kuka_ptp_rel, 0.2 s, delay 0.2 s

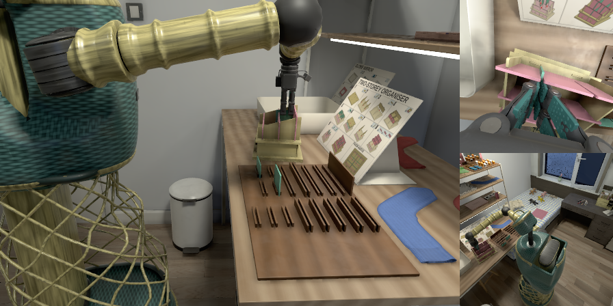R joints 102 11 75 89 101 77 -88, 742 160 148, 2 1 -100, -29 -96 -1, 3. Torso joints 605. Base. Camera 299 -1028 460, 17 91 -37, 98 -18 1

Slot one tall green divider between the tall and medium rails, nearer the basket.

GRIP(0.0)
